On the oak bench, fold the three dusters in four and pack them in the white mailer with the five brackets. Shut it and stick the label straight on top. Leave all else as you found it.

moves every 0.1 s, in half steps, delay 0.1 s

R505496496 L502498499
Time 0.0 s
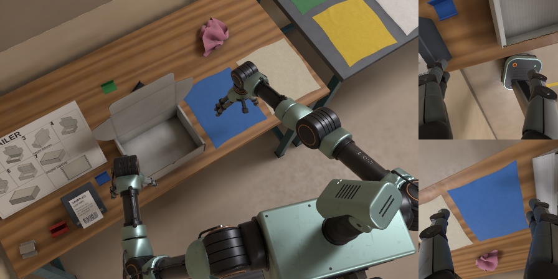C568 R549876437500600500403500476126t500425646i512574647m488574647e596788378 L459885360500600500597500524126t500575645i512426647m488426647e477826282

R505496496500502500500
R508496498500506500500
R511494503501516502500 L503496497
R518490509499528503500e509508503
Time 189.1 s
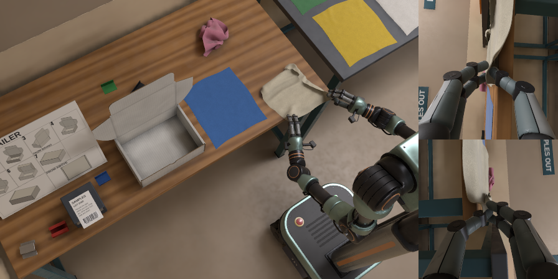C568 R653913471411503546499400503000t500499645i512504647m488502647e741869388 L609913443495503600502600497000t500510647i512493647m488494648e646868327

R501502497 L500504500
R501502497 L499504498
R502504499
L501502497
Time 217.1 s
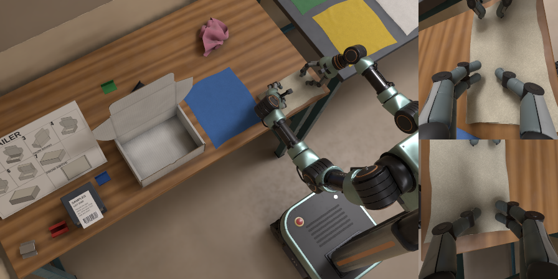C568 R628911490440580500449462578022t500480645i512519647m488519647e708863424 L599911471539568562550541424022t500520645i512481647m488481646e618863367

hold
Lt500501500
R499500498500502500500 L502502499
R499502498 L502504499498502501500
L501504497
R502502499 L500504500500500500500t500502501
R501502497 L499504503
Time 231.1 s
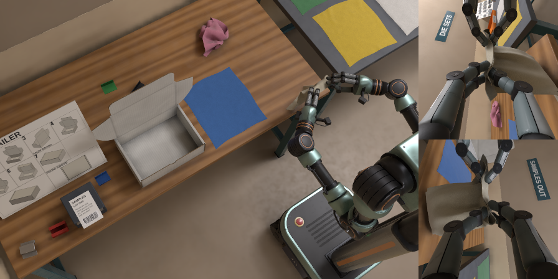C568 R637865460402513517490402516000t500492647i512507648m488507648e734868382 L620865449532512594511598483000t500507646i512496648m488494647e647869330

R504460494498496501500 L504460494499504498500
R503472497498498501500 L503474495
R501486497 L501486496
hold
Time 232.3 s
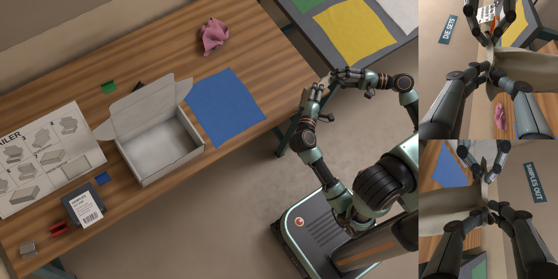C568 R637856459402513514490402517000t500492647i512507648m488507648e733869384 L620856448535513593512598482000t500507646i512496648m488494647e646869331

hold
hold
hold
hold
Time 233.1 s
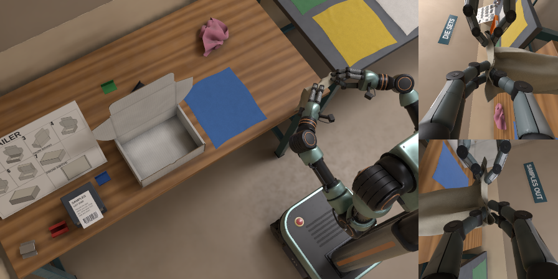C568 R638857458402513514489402517000t500492647i512507648m488507648e734868383 L621857447535513593512598482000t500507646i512496648m488494647e647869331

R520530470 L520530470
R517538474 L517538475500502500500
R512548479497500499500 L512548479497502499500
R510552484497500497500 L508552485
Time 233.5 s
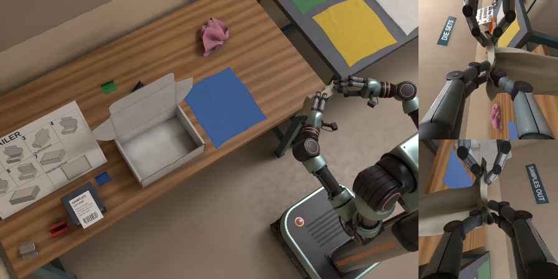C568 R642864451402514513488402518000t500492647i512507648m488507648e740866376 L625864441535513593512598482000t500507646i512496648m488494647e651867323

R508550491494500496500 L506552492495500497500
R501548497494500496500 L502546499492498496500
R492542513492504494500 L492540513490496495500
R480534530491506490500 L480534530488494496500
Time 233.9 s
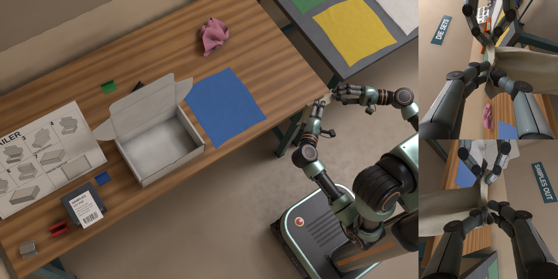C568 R642875450402517512486403521000t500492647i512507648m488507648e740866376 L626875440535516592514597478000t500507646i512496648m488494647e651867322

R473528540490506489500 L471530541488492496500
R471524545491506490500 L471526545488492496500
R470520544491506492500 L472520543490494495500
R472518543494506494500 L472516543491494497500
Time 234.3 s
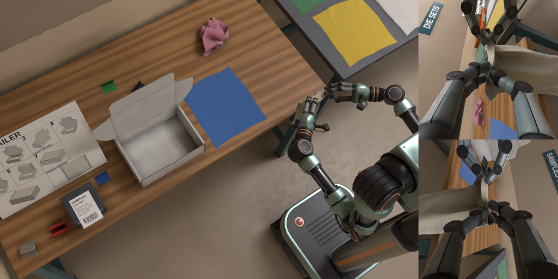C568 R638880458404524515481406528000t500492647i512507648m488507648e735868381 L621881447531521592518594472000t500507646i512496648m488494647e648868328

R473514540496506493500 L473514540491496497500
R471512541496506493500 L474512542491496499500
R472512543494506494500 L472514543491494499500
R472514543494506494500 L472514543493494498500
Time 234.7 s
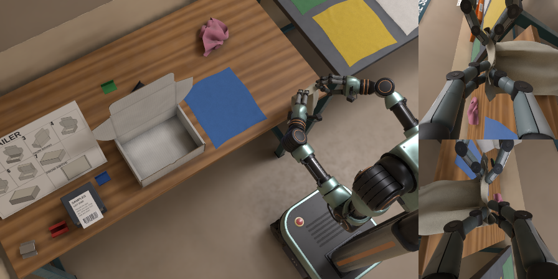C568 R631885468406529518478409534000t500493647i512507648m488507648e727870391 L614885458529527592521592466000t500507646i512496648m488494647e641870340

R472516543494504494500 L472516543492494496500
R473518540496504493500 L473516540492496496500
R474518542496504493500 L473518540493498498500
R473518540494502494500 L471518541493498498500
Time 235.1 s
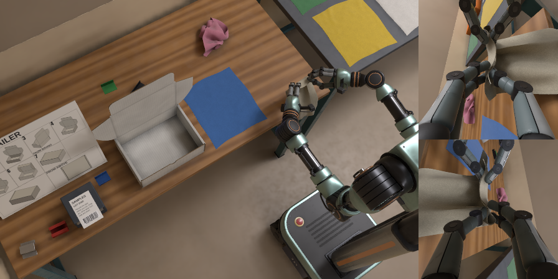C568 R625888476408534519475411538000t500493647i512507648m488507648e722870398 L609888466527531591525589462000t500507646i512496648m488494647e637870346

R473520540494502496500 L471520541493496498500
R475522540494502496500 L473520540493496498500
R476520537496502495500 L478520535493498498500
R481516532496502495500 L480516530493498498500
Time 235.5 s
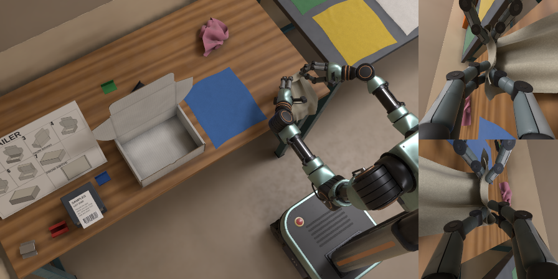C568 R619894486410538519472414543000t500493647i512507648m488507648e716868410 L603894476526536590527587458000t500507646i512496648m488494647e629868357

R486510521497502497500 L485512520
R493506511 L491506511497498499500
R497502503499502498500
hold
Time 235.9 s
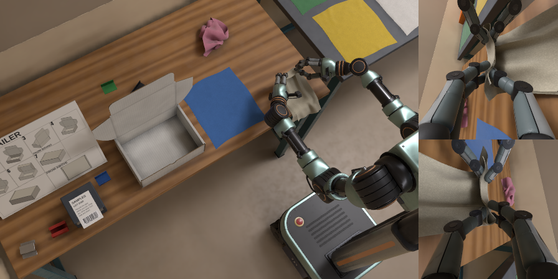C568 R616896491410540519471415544000t500493647i512507648m488507648e714867414 L600896480525538589529585456000t500507646i512496648m488494647e626866360

L501498497
hold
hold
hold
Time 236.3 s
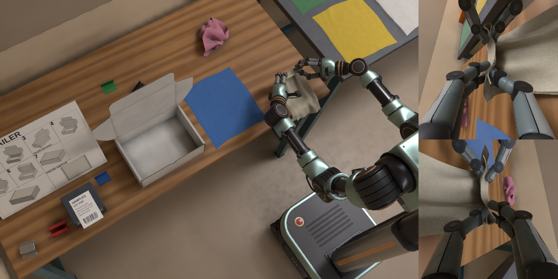C568 R616896491411541520471415545000t500493647i512507648m488507648e713867414 L600896480525538589529585456000t500507646i512496648m488494647e626866360

hold
hold
hold
hold
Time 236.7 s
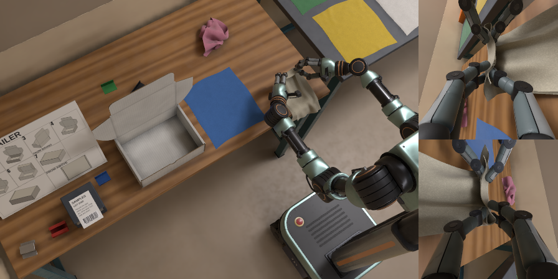C568 R616896491411541519471415545000t500493647i512507648m488507648e713867414 L600896480525538589529585456000t500507646i512496648m488494647e626866360

hold
hold
hold
hold
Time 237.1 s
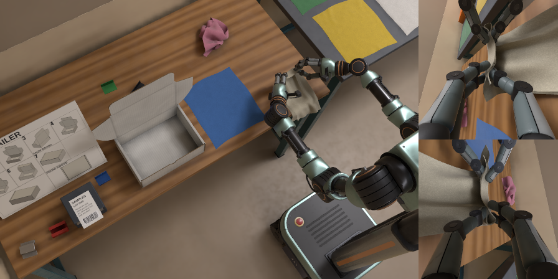C568 R616896491411541519471415545000t500493647i512507648m488507648e713867414 L600896480525538589529585456000t500507646i512496648m488494647e626866360

R499498503 L500498500
R497500505 L497500505
R493502511498500501500 L493502511497500499500
R490504516497500499500 L489504516
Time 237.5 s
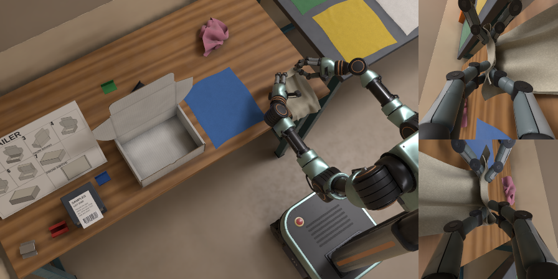C568 R616896491411541519471415545000t500493647i512507648m488507648e713867414 L599896481525538589529585456000t500507646i512496648m488494647e626866361

R487504519497500499500 L487506517497502499500
R489506518497500499500 L487506517497502497500
R492504513 L491502511497500499500
R496500508 L496500508
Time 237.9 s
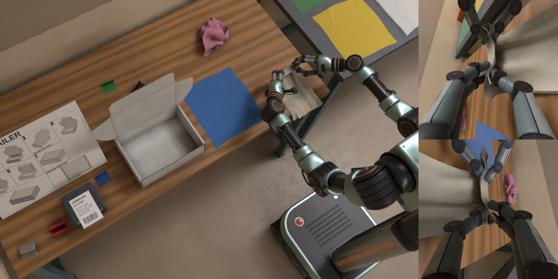C568 R613898496411542518470417547000t500493647i512507648m488507648e710865420 L596898485527540588530583453000t500507646i512496648m488494647e621864366

hold
L500498500500500500500
hold
hold
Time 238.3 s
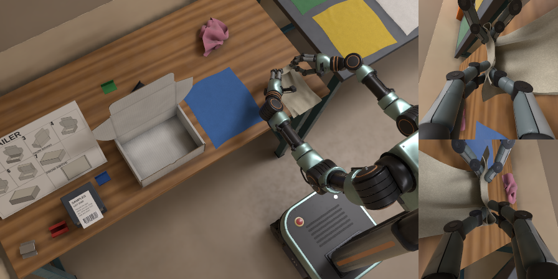C568 R613898496411542518470417547000t500493647i512507648m488507648e710865420 L596898486526540588530583453000t500507646i512496648m488494647e621864366

hold
R499498498 L501496497
hold
hold
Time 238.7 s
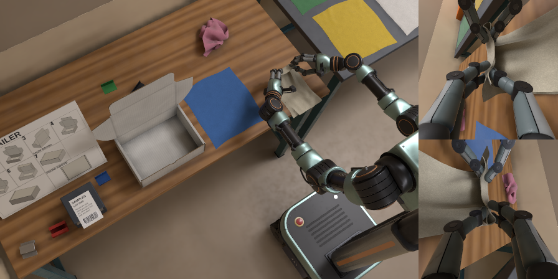C568 R613898496411542518470417547000t500493647i512507648m488507648e710865420 L596898486526540588530583453000t500507646i512496648m488494647e621864366

R503496497 L503498497
R506496492 L506496492
R511496484 L510494484
R515496476503500501500 L515492476503500501500
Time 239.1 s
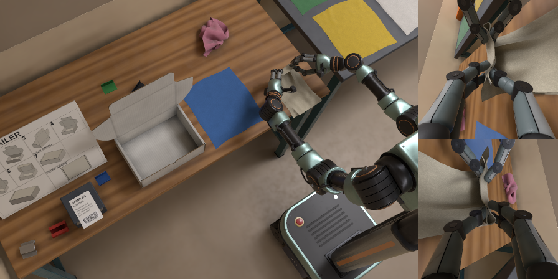C568 R613898496411542519470417547000t500493647i512507648m488507648e710865420 L596898485526540588530583453000t500507646i512496648m488494647e621864366

R519494468 L522494470505500503500
R524496463504500501500 L524494465505500503500
R525498460505500503500 L525498460505500503500
R524504463 L525504460
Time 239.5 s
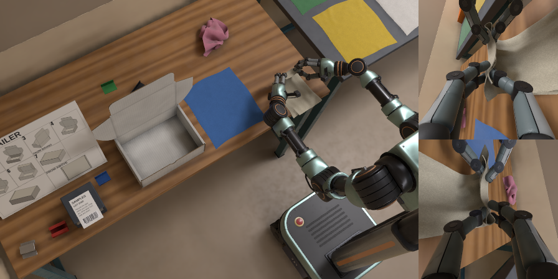C568 R617898490411541519471416545000t500493647i512507648m488507648e714867413 L600897480526538589529584455000t500507646i512496648m488494647e626867360

R524508463503500503500 L525508462503500501500
R524510463 L526510464503500501500
R525512462503500501500 L525512462505500503500
R525514462503500503500 L525514462
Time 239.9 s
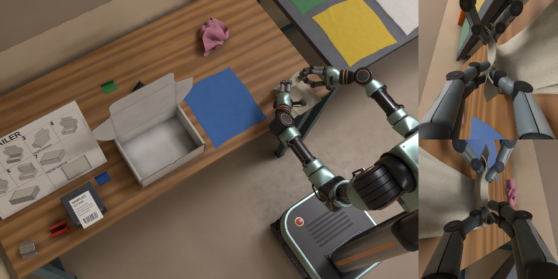C568 R621899482410539520472414543000t500493647i512507648m488507648e718869404 L605899472525537589528586457000t500507646i512496648m488494647e632869352

R524514465503500503500 L524512465503500501500
R522514465 L522514465503500501500
R521514468503500501500 L521516468503500503500
R520516470503500503500 L520516470
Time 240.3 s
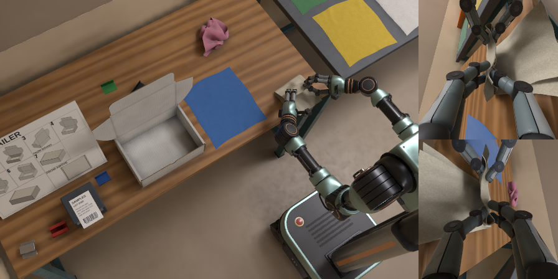C568 R627903474410538521473413541000t500493647i512507648m488507648e723870395 L610903463524535590527587459000t500507646i512496648m488494647e639870343

R513512477 L516510478503500501500
R510508484 L510508484
R506502492 L506504492
hold
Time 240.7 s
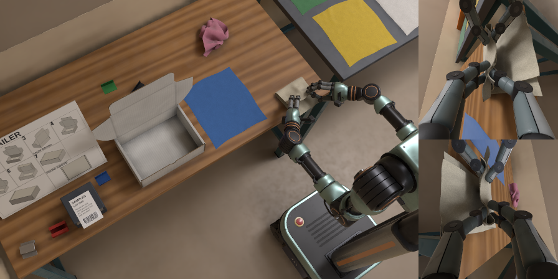C568 R629905470409536522474412540000t500493647i512507648m488507648e725870392 L613905459524534591526588460000t500507646i512496648m488494647e641870340

L501498497
hold
hold
R500498500502500499500
hold
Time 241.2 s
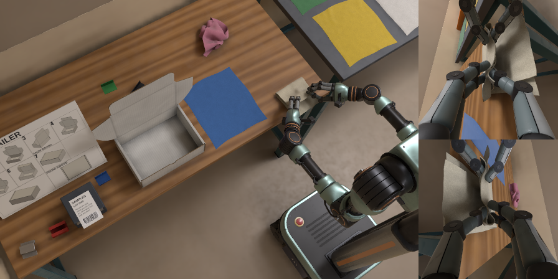C568 R630905470409536522474412540000t500493647i512507648m488507648e726870392 L613905459524534591526588460000t500507646i512496648m488494647e641870340

hold
R501498497
hold
R503500495 L503500497
R506502494501500502500 L504502494503500501500
R511504488503500501500 L509504489
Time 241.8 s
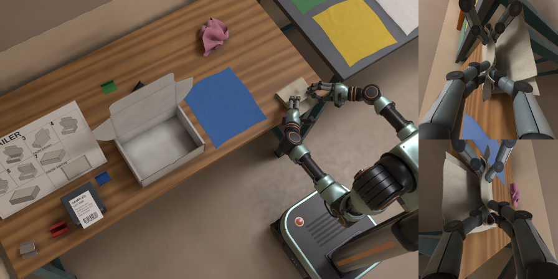C568 R630906470410537522474412540000t500493647i512507648m488507648e725870391 L613905459524534591526588460000t500507646i512496648m488494647e641870340

R514508485504500501500 L513508483503500503500
R515510480505500503500 L517510480505500503500
R516514478506500504500 L516514478505502503500
R517514480506500504500 L514514479505502503500
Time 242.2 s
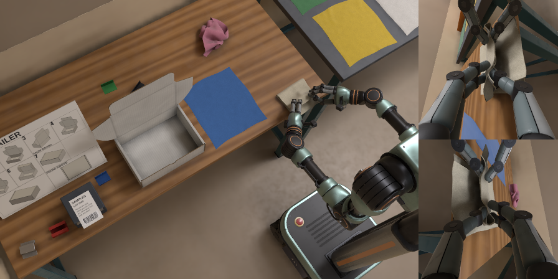C568 R632908466409534523475410537000t500493647i512507648m488507648e728869388 L616908456523532592524590463000t500507646i512496648m488494647e644869336

R513512483506500504500 L510512480506500504500
R508508487 L508508487
R505504490503500501500 L506504492503500501500
hold
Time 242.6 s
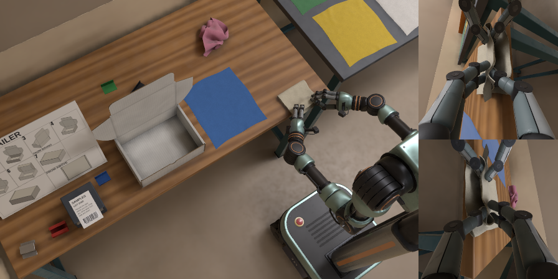C568 R634910464408532524478409534000t500493647i512507648m488507648e730869386 L618910453523530593522591465000t500507646i512496648m488494647e645869334

R501500497
L501498497
hold
Li500511495
Rt500508495i500494496m500495497 Lt500494496i500505496m500503497
R502496499t500496498i500504498m500505499 Lt500505498i500494498m500494499
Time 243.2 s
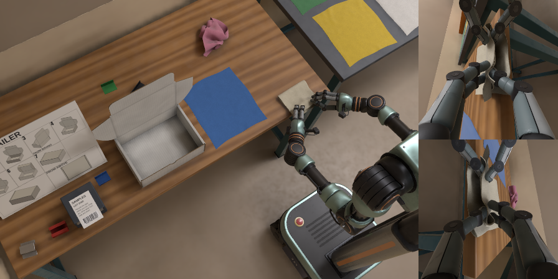C568 R635910463408531524478409534000t500493647i512507648m488507648e730869385 L618910452523529593522591466000t500507646i512496648m488494647e645869334

R502494499t500488499i500511499m500511499 L502496499502500499500t500513500i500487499m500488500
R503494497t500487499i500512499m500512499 L502494499t500514500i500486499m500487500
R503494497t500490500m500509500 L501494497502500499500i500489500m500491500
Rt500496500i500504500 L503496495t500504500i500495500m500496500
